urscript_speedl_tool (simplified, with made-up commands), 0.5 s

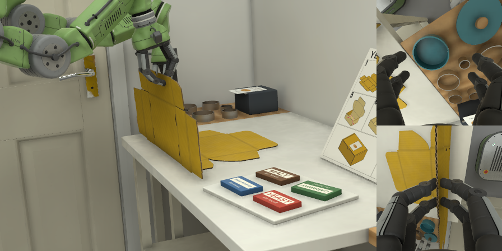R -82 253 1607, 22 97 9, -91 24 -34, 0, tips 18 -6 145, 18 7 145, -18 7 145, -18 -7 144. L -98 356 2046, 2 100 -2, 20 2 98, 105, tips 18 60 147, 18 -61 147, -18 -61 146, -18 61 147. Base. Camera 467, -2 23 97, 100 7 0

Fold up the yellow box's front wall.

right: speedl(in_tool([0.000, 0.244, 0.034, 0.56, 0.01, 0.00]), a=5)
right: rq_move(255)
right: set_thumb([0.000, 0.000, 0.000])
right: set_index([0.000, 0.000, 0.000])
right: set_middle([0.000, 0.000, 0.000])
right: set_ring([0.000, 0.000, 0.000])
left: speedl(in_tool([0.004, -0.013, -0.012, -0.03, 0.05, -0.45]), a=5)
left: rq_move(43)
left: set_thumb([0.000, 0.000, 0.000])
left: set_index([0.000, 0.000, 0.000])
left: set_middle([0.000, 0.000, 0.000])
left: set_ring([0.000, 0.000, 0.000])
set_base([0.000, 0.000, 0.000])
